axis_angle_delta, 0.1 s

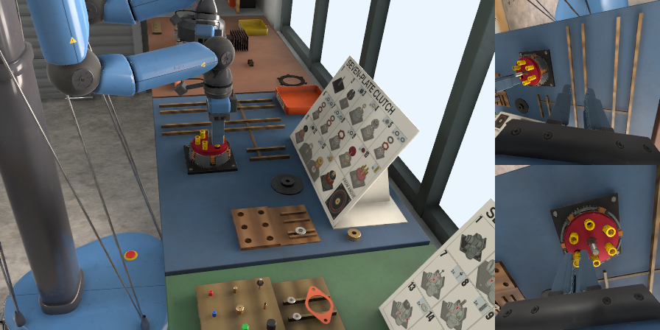R 374 -64 84, 0 0 -100, -3 100 0, 12. L 354 176 163, -7 -34 -94, 19 92 -34, 24. Base. Camera 295 -1065 697, 13 81 -57, 99 -13 4

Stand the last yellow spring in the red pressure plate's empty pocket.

right position: 0.0 0.0 -0.3; gripper: 0.0
left position: 0.0 0.0 0.0
base: 0.0 0.0 0.0
